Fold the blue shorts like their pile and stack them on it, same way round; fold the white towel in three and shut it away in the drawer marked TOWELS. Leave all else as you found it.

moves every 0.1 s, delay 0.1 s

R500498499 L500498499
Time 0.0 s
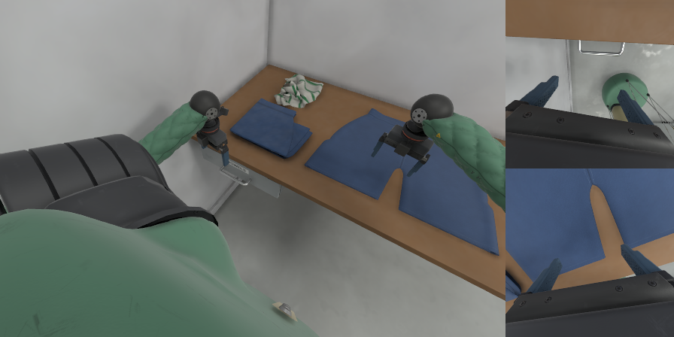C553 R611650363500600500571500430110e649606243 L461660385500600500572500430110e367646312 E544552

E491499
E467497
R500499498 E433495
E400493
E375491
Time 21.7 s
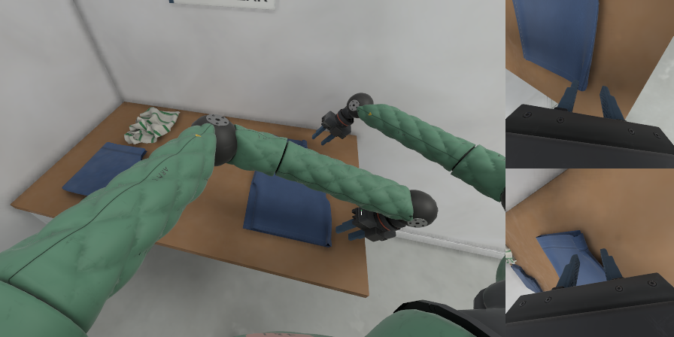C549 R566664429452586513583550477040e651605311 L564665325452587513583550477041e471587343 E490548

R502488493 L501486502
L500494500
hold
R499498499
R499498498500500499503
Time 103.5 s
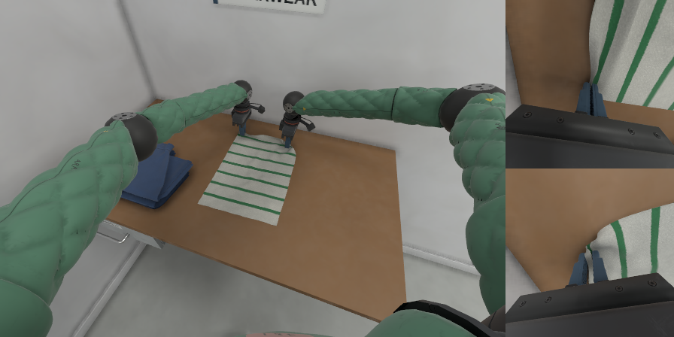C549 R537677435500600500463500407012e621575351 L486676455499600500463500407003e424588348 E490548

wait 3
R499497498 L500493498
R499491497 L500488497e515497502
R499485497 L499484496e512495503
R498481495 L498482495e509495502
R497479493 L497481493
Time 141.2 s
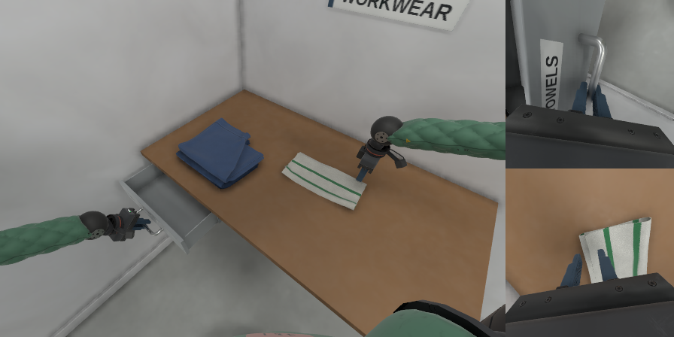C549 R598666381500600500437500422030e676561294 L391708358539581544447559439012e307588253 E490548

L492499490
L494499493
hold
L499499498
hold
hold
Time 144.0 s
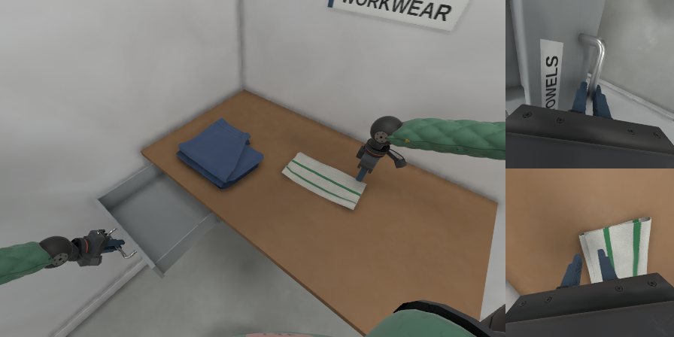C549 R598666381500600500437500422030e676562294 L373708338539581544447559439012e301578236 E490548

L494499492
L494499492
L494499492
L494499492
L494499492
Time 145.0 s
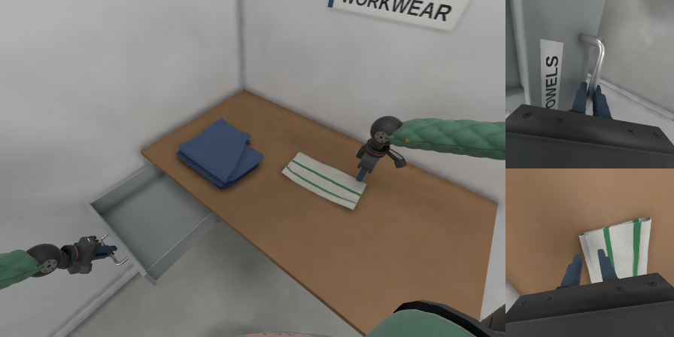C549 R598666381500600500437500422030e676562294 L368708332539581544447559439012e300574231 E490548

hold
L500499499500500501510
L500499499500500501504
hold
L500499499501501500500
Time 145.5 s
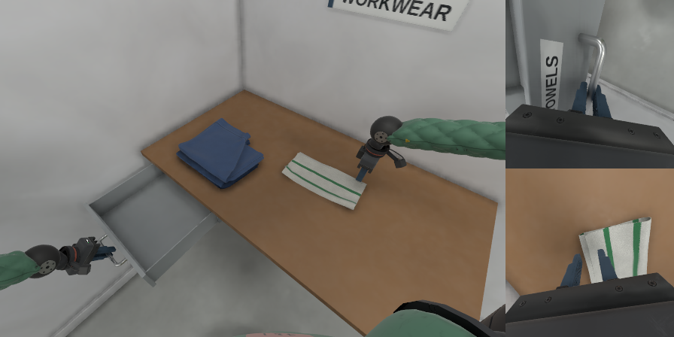C549 R598666382500600500437500422030e676562295 L368708332539581544447558439016e300574231 E490548

L500499499501501500516
hold
hold
hold
R500499499500500500503 L501498499
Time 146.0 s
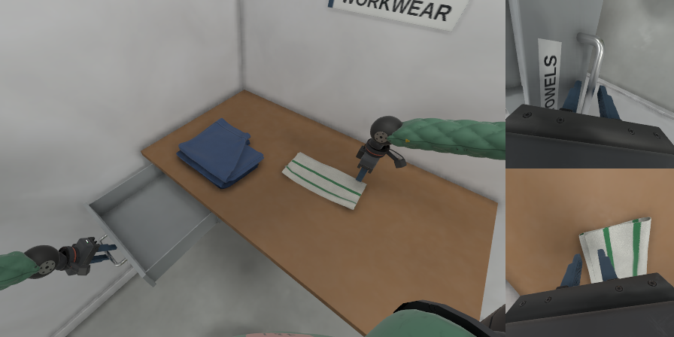C549 R598666382500600500437500422030e676562295 L367708332539581544446559440032e300574231 E490548

L499496497
L497494495
L495490492
L494486491500500500503
L494484491
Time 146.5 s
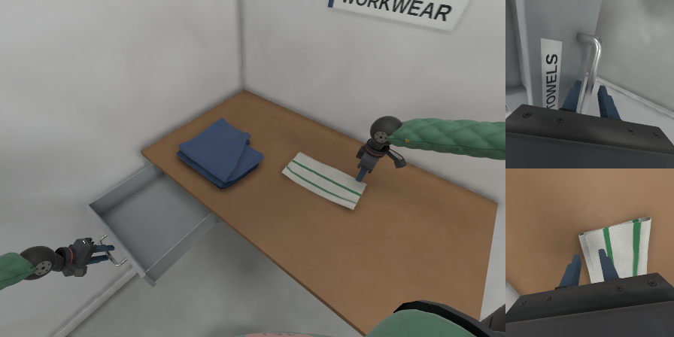C549 R598666381500600500437500422033e676562295 L366705330539581544446559440032e299571227 E490548

L497482493
L499479496499500500500
R500499499500500500503 L502475498498500501500
L503469499497500502500
L505465499496500503504
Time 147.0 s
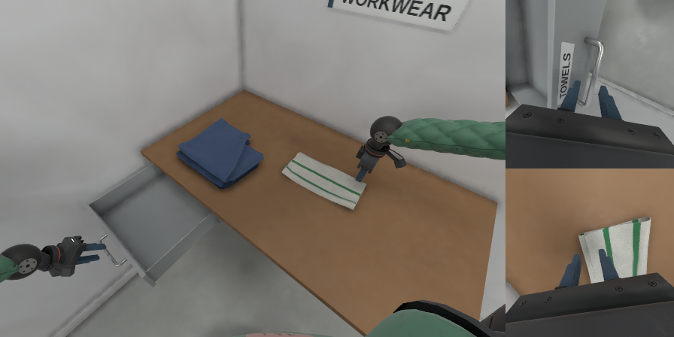C549 R598666382500600500437500422036e676562295 L364696328538582543446558439035e299567221 E490548

R501498499 L507463499495500504500
L508461500495500504500
L509464499495500504500
L510468500495500504503
L515472503495500504500
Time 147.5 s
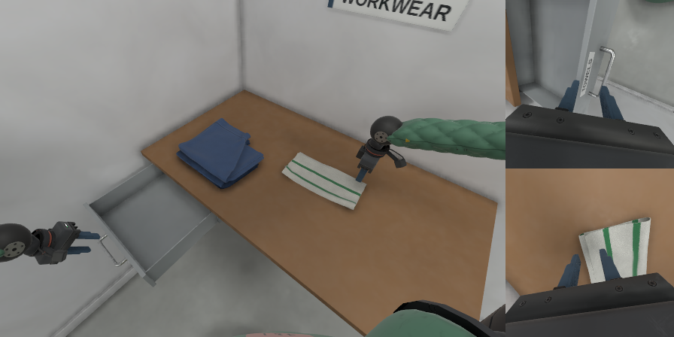C549 R598666382500600500437500422036e676562295 L368677327532587536443549434039e298561214 E490548

R500499500500500500503 L522474506495499504500
L530475511495499504500e499503530
L537477514494499504504
L543477518494500504500
L548480518494500504500
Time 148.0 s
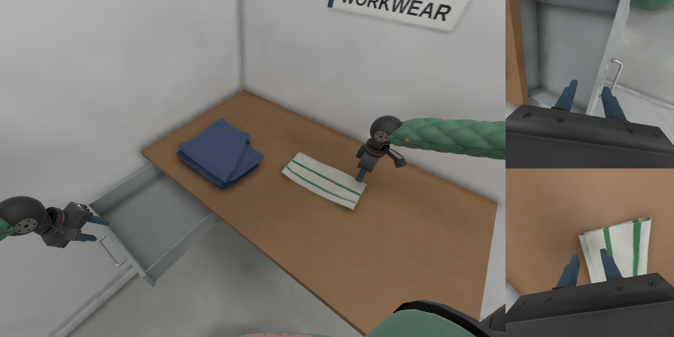C549 R598666382500600500437500422039e676562295 L380664332525593528440538429046e298561224 E490548

L547485519495500504500
L548489520496500504500
L545493519496500503500e514508565
R500498498500500500503 L544495519497500503503
L544496520497499503500
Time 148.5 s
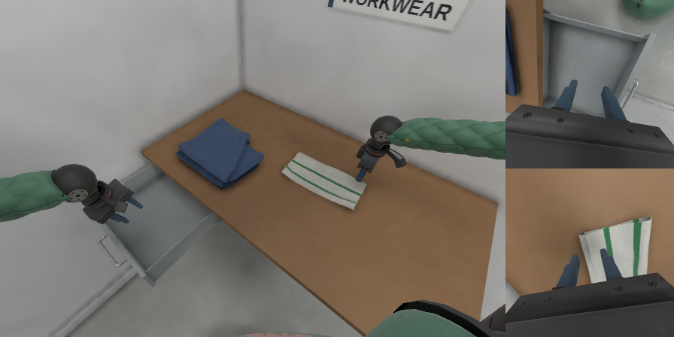C549 R598666381500600500437500422039e676561294 L408657343517597519438526426046e305567260 E490548

L546497520497499503500
L546497520497500503500e528509563
R499498499 L548497522497500502500e533506565
L547497522497500502500
L547497522497500503500
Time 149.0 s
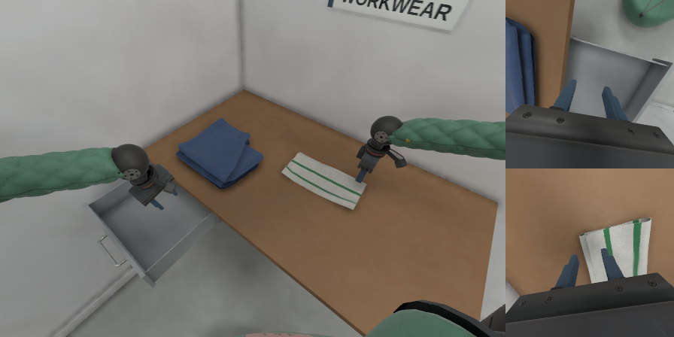C549 R598666381500600500437500422042e676561294 L433656354512598513437518424049e320571291 E490548

L548497523498500502500
R499498499501500500503 L549497523498500502500
L547498522497500502500e545505550
L548497524498500502500e548502549
L546497524498500502500
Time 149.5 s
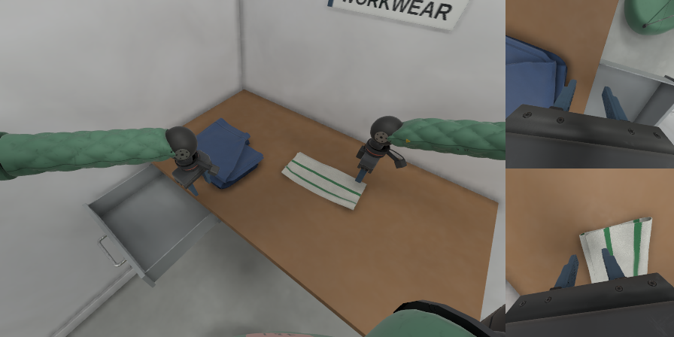C549 R597666381500600500437500422045e676561293 L456655364508599508437511423049e338574313 E490548

L546498523
L543498521499499501500
L543498521499499501500
L540498521499500501500e548503530
R499498498500500500503 L539499521499500501500
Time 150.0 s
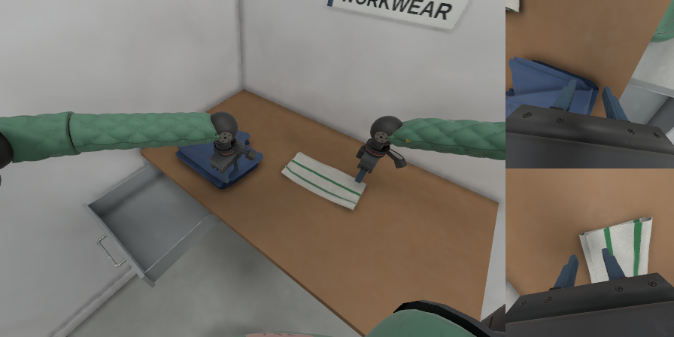C549 R597666381500600500437500422045e675561293 L480655376504600505437507423049e361576331 E490548

L539499522499500501500
L539501521
L538502521
L540504523500500501500e550506519
L540505524e553506518
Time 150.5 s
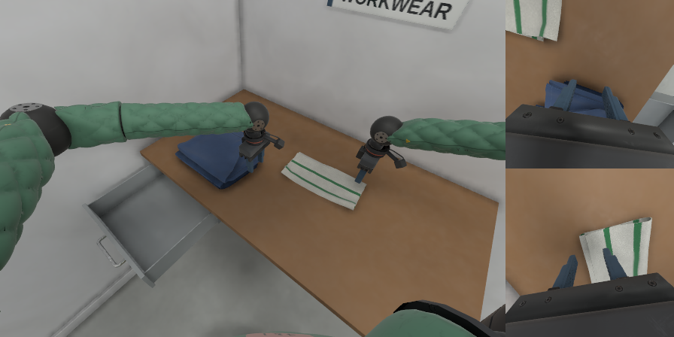C549 R597666380499600500437500422048e675561293 L503656389503600503437504422049e388578344 E490548

R500499499 L541506524e554509515
L541508523500500500500e554510512
R499500498 L539509523e554510510
R498501498 L537509523500500500500e554509508
R498501498 L536509522500500500500
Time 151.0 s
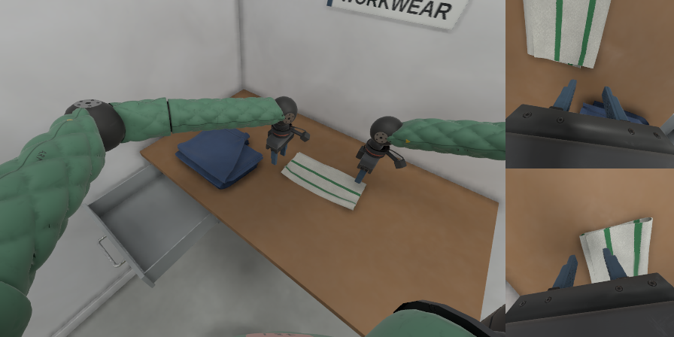C549 R596667380499600500437500422048e674561293 L525661402501600501437502422049e414581350 E490548

R499501499 L533509520
R499501499 L531509519500500500500
R499501498 L527508517
R499501498500500499500 L525507515
R499501498 L520506512501500501500
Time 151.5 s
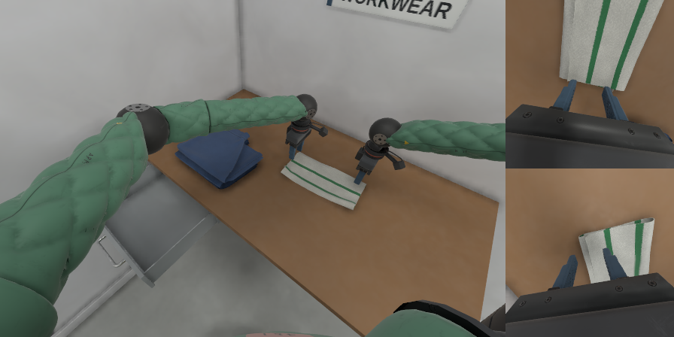C549 R596668380500600500437500422048e674562293 L542666412501600500437500422049e436585350 E490548

R498500499 L516505510
L511503507
L507501504
R499499498
hold
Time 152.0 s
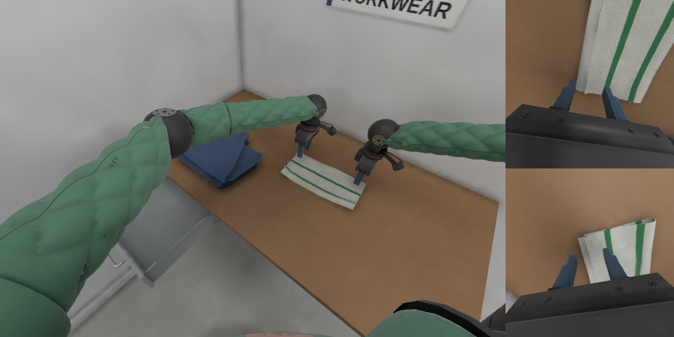C549 R596669380500600500437500422048e673562294 L549669417500600500437500423049e445586349 E490548

hold
R499498499
hold
hold
R499498499
R498498499
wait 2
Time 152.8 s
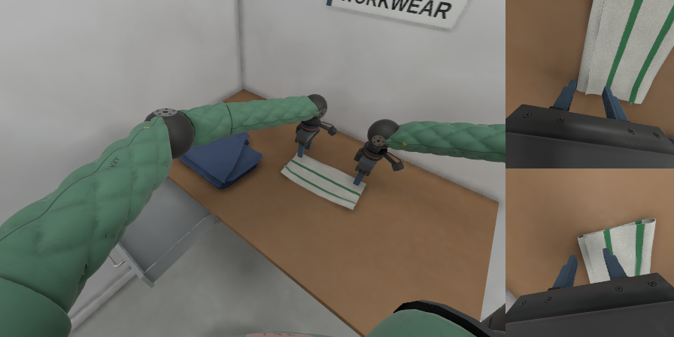C549 R595669380500600500437500422048e674562294 L549669417500600500437500423049e445586349 E490548

hold
R499501499 L499501499
R499504499 L500504500
R499508498 L500508500e518506497
R499511498 L500510499
R499511498 L500511499
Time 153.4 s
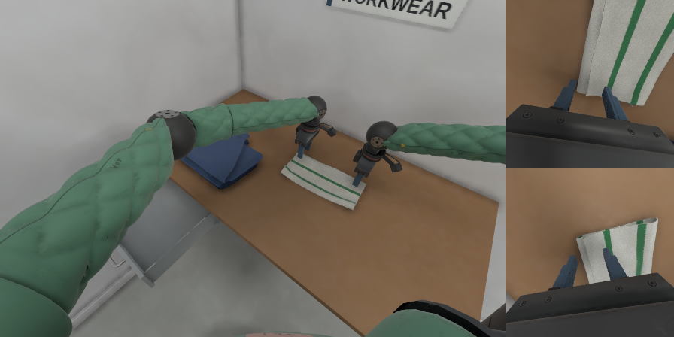C549 R595672380500600500437500422048e673563295 L550672417500600500437500423049e447587348 E490548

R499510499 L500510500
R500508499 L499508499
R499506498 L499506499
R499504498 L499504499
R499502499 L499502499
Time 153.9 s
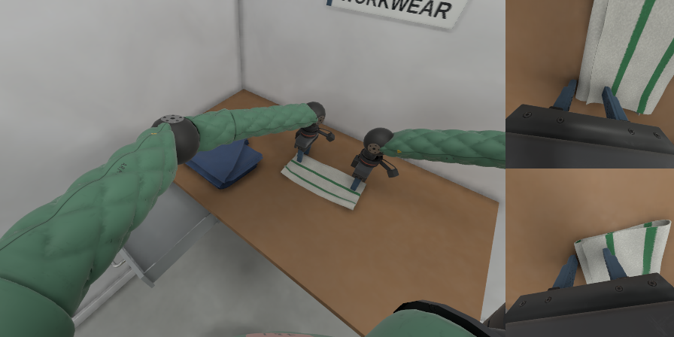C549 R595677379500600500437500422048e672565296 L550677417500600500437500423049e448590347 E490548

hold
hold
hold
R499501498500501500494 L498502498500500499493
R498501497500501500488 L498502497500500499488
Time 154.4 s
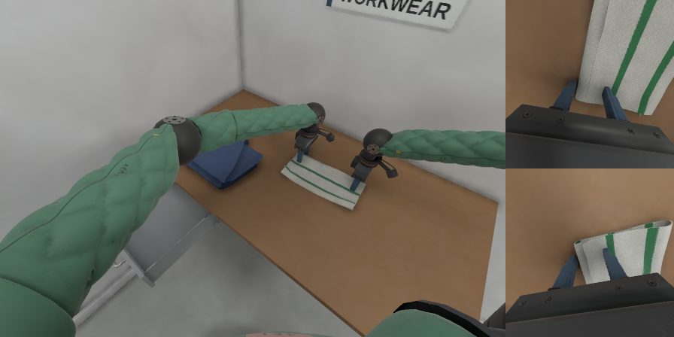C549 R595678380500600500437500422048e672565297 L550678418499600500437500422049e449590348 E490548

R497501496 L497502496
R497501496501500499492 L497502496501500499490
R497501496 L497502496501500500490
R497501496500500500495 L497502496500500500495
R497501495 L497502495
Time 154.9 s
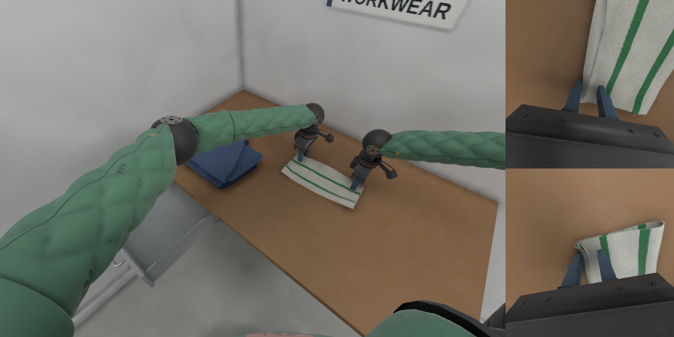C549 R594678379500600500436500423029e672565297 L549678417500600500437500422027e447590348 E490548

R498501495500500500493 L496502496500500499494
R498501495 L496502496
R497501495500500500492 L496502496500500500493
R497501495 L496502496
R498502495500500500493 L496502496500500500493
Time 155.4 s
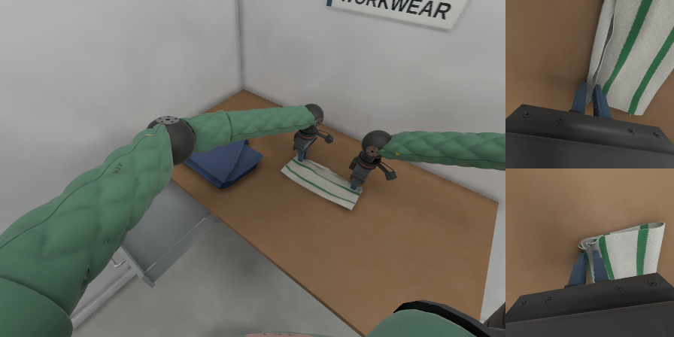C549 R593677377500600500437500423013e672565297 L548677415500600500437500423013e445591348 E490548

R498502495500500499493 L495502496500500500493
R498502496 L495502496
R498501496
hold
hold
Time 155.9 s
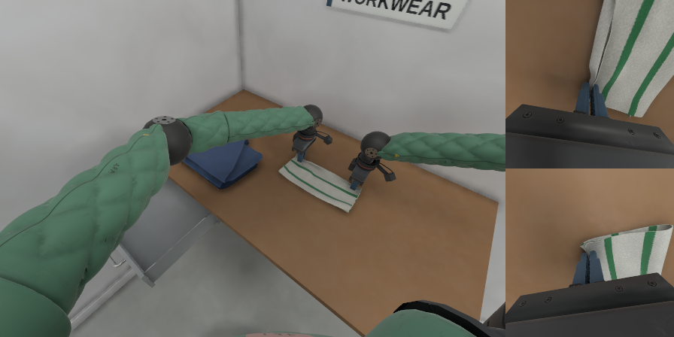C549 R592677376501600500437501423004e672565297 L547677414500600500437500423005e443591348 E490548

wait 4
R499497497 L497498498
R498492496 L496493497
R497484496 L496484496e503493502
R496476495500501500500 L496475495501501500500e499488503
R495470494 L496470493e497487503
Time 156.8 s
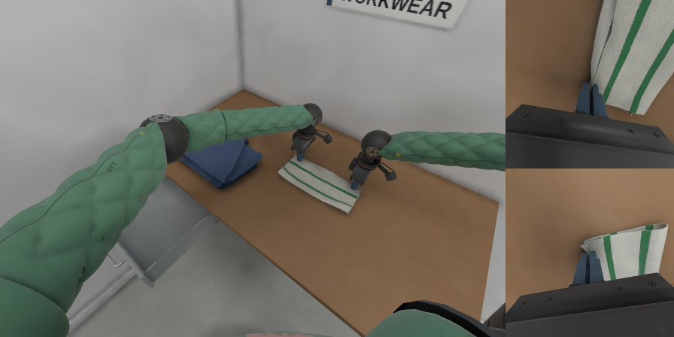C549 R591675375500600500437500423004e673564295 L546675413500600500437500423004e440589348 E490548

R495468493500501500500 L494468493500501500500
R495469493 L494468493
R494469494 L495469494
R494469494 L494469494
R493468494e500492500 L493468494e497486503
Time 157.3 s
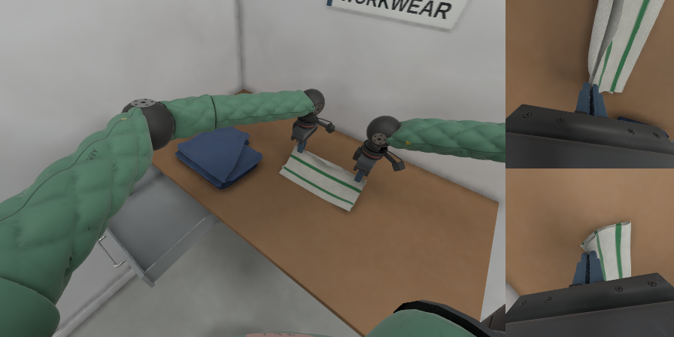C549 R589658372500600500436500424004e676560290 L544658410500600500436500424004e432579351 E490548

R491465494 L492465494e496483503
R491462495 L491463494e494484502
R490463494 L489463495e495486502
R488464495 L489463495e495485502
R486467495 L487466495
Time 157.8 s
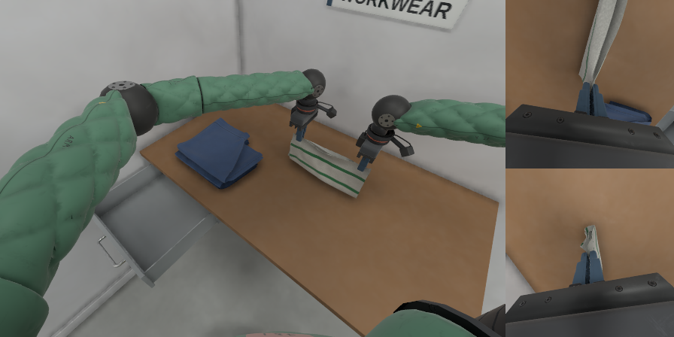C549 R585639370500600500435501424004e677556288 L540640408500600501436500424004e425569353 E490548

R486470495 L485470495
R485475495 L485476495
R483481494 L483481494
R480487494 L480487493
R476491495 L476491494
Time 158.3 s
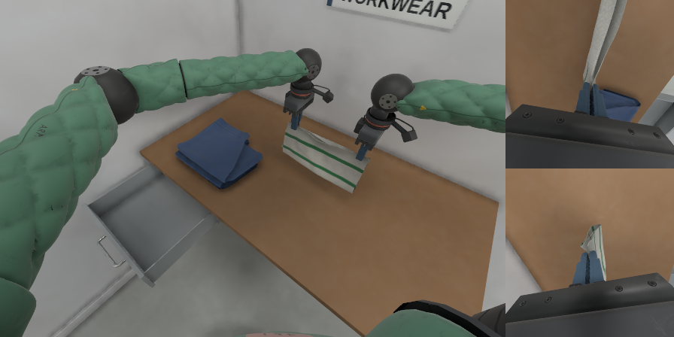C549 R577627368500600500435500424004e675554292 L532627406500600500435500424004e415563352 E490548

R470493495 L471493496e481498497
R465494496 L466494497e477496496
R461494497 L462494497
R457494497e478499538 L457494497
R454494497 L453494498500501500500
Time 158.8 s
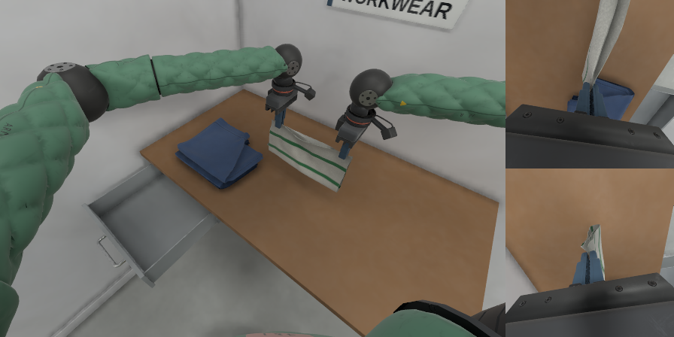C549 R562624367501600500435500424004e670555303 L517624405500600500436500424004e402561350 E490548

R452495498 L452494498
R450496498 L451495499
R450496498500501501500e464502542 L451496499e469501488
R450497498e461502541 L451497499e469499487
R450497498e459502541 L450496498e468499485
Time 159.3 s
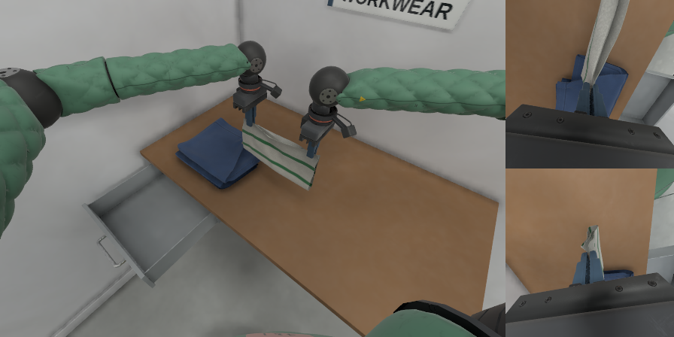C549 R535622367500600500435500424004e651554329 L490622405500600500435500424004e377560342 E490548

R451497498500500500500 L451497498e469501484
R453497498 L453498498e473503485
R454498498 L455498498e475504485
R456500498 L456499497e475504484
R455499497 L455499498e475502483
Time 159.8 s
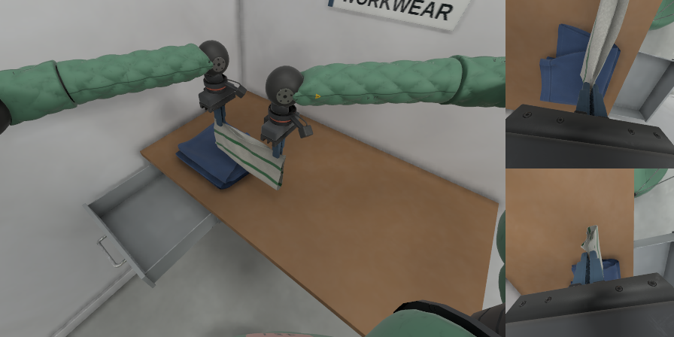C549 R510622367500600500435500424004e632555347 L466622405500600500435500424004e360559332 E490548

R451499497 L452499498e475502482
R450499497 L451499497500501500500e475501481
R450500497 L450500497
R450500497 L450500497
R450500497 L451500497
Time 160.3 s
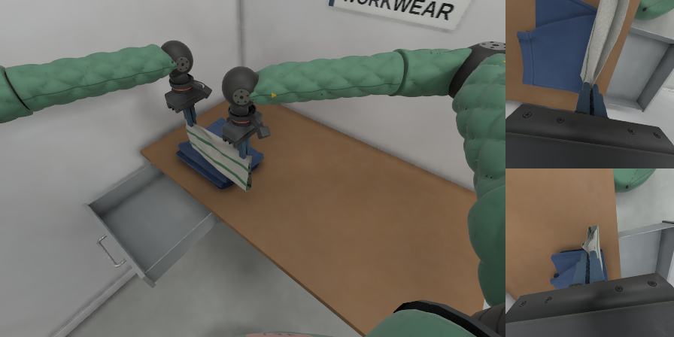C549 R485622366500600500435500424004e607556361 L440622405500600500434500425004e344558319 E490548

R453501497 L454501498e482503482
R456502497 L455501498e484500484
R458501498500501501500e454504512 L458501498
R461502497e456505510 L461501498
R466500498e462505507 L466500498
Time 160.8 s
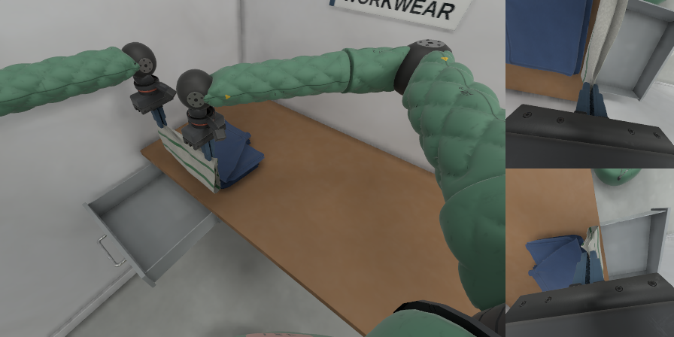C549 R463623366501600499434500425004e588557368 L418623405500600500434500425004e334557310 E490548

R470504497 L469503497
R475501498 L475501498
R481504497 L482504497
R485505498 L485505498
R487508498 L487507498
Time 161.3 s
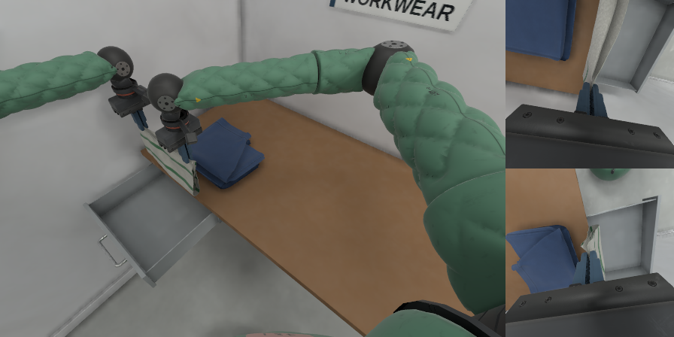C549 R447626366500600500434500425004e572560371 L402626404500600500434500425004e328559301 E490548

R489513498 L489512498
R490516497 L490516498
R492519498 L491519498
R493520498501500500500 L493520498
R495522498 L496521498
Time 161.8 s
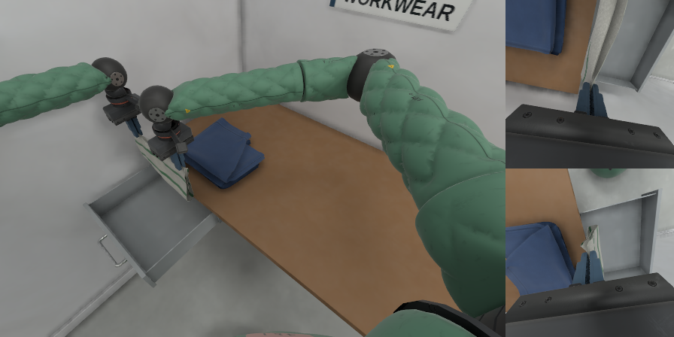C549 R441634365500600500434500425004e567564371 L397634404500600500434500425004e326562299 E490548

R498522498 L498522498
R500522499 L500522499
R501524499 L501523499e508512509
R502526500 L502525499e508511509
R502528500 L501527500
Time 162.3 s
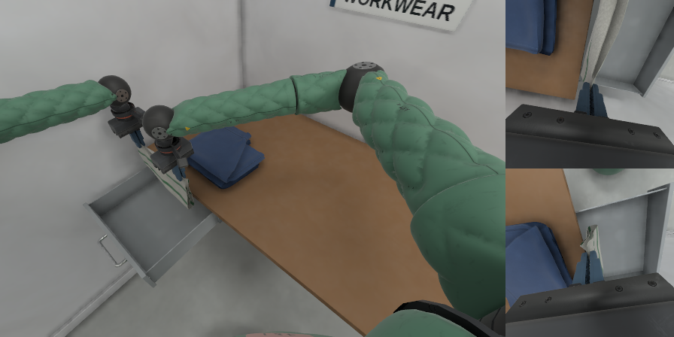C549 R439647365500600500434500425004e564571371 L395646404500600500434500425004e327567299 E490548

R501529499 L501529500
R501527499 L501527500
R502525500e494515497 L502525499
R502522499e494514497 L502521499
R501515499e495510498 L502515499
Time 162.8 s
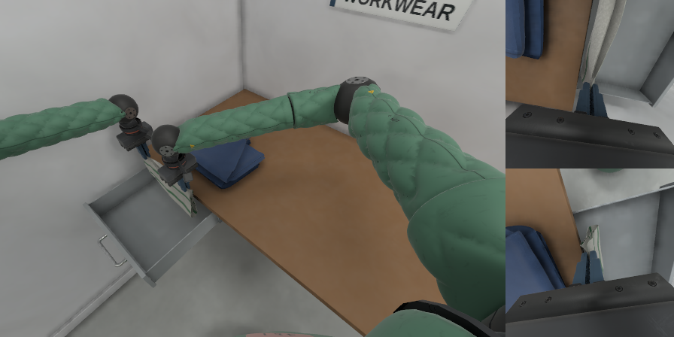C549 R440662365501600500434500425004e563579369 L395662404500600500434500425004e329573300 E490548

R501510499 L501510499
hold
L501499499
R501498499
hold
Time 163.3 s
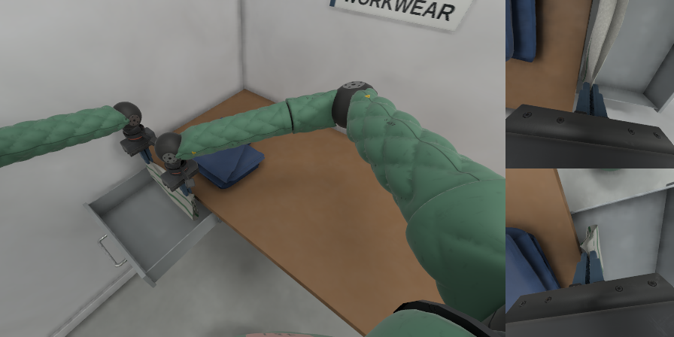C549 R440667365500600500434500425004e562582369 L395667404500600500434500425004e330576301 E490548

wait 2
R502499499
R503499499 L502498499
hold
L502498500
hold
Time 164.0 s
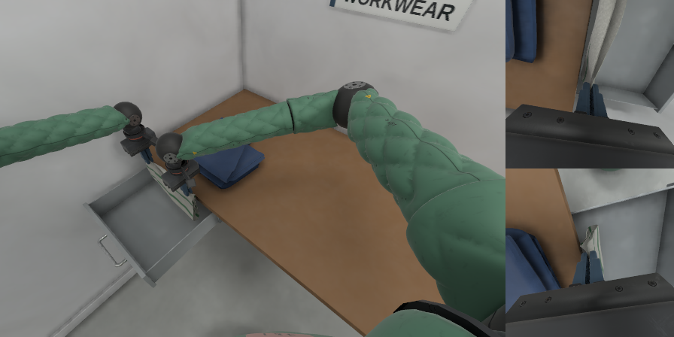C549 R440667365500600500434500425004e563582369 L396667404500600500434500425004e330576301 E490548

hold
hold
hold
R501504499 L501503498
R501509499 L501509498
R501514499 L501514499
